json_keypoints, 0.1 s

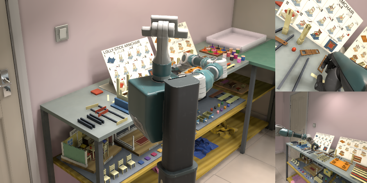R 679 -457 44, 7 1 -100, 97 23 7, 10, tips 18 29 107, 18 65 108, 6 44 74, -10 40 66, -21 39 59. Base. Camera -1165 732 1037, 80 -42 -43, -46 -89 1
{"arm": {"points": [671.3, -457.8, 164.0, 664.6, -460.1, 43.3, 693.9, -453.3, 45.3], "thumb": [17.8, 29.2, 106.6], "index": [17.8, 64.8, 107.7], "middle": [6.5, 43.9, 73.8], "ring": [-9.8, 40.2, 65.6], "little": [-21.2, 39.2, 59.3]}, "base": [0.0, 0.0, 0.000]}

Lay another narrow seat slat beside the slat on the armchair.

{"arm": {"points": [680.2, -469.7, 152.0, 673.0, -473.3, 31.3, 702.6, -466.6, 33.2], "thumb": [17.8, 28.7, 106.6], "index": [17.8, 64.7, 107.6], "middle": [6.5, 43.9, 74.0], "ring": [-9.9, 40.3, 65.6], "little": [-21.1, 39.6, 58.8]}}
